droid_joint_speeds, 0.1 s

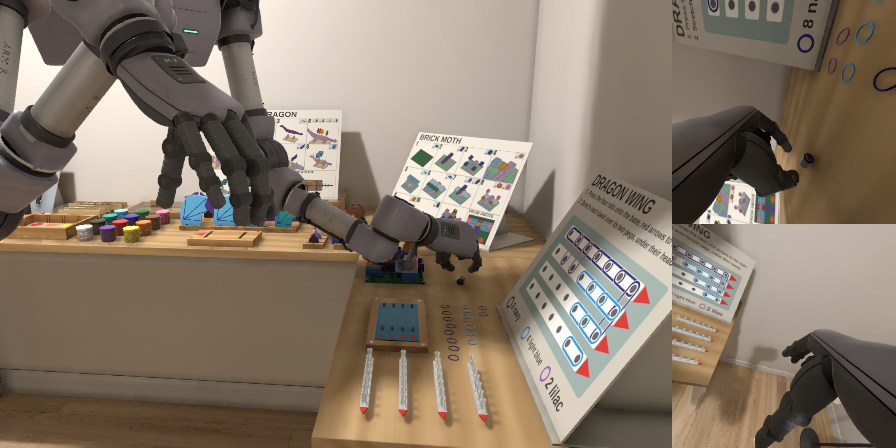R joints 7 24 133 21 -101 16, 450 -330 307, 0 0 -100, 100 0 0, 96, tips 15 -12 123, 26 105 124, 5 106 125, -16 106 122, -40 102 103. L joints 7 -3 61 -74 -52 44, 498 374 41, -9 71 -70, -95 -27 -15, 14, tips 15 -26 125, 22 -67 125, 5 -43 74, -11 -40 66, -27 -38 60. Torso joints 633. Base. Camera 797 -720 414, -46 85 -25, 88 48 -1

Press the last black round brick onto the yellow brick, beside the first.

[0.00, 0.00, 0.00, 0.00, 0.00, 0.00, 0.00, 0.000, 0.000, 0.000, 0.000, 0.000, 0.000, 0.000, 0.000, 0.000, 0.000, 0.000, 0.000, 0.000, 0.000, 0.000, 0.00, 0.00, 0.00, 0.00, 0.00, 0.00, 0.86, 0.000, 0.000, 0.000, 0.000, 0.000, 0.000, 0.000, 0.000, 0.000, 0.000, 0.000, 0.000, 0.000, 0.000, 0.000, 0.000, 0.000, 0.000, 0.00]
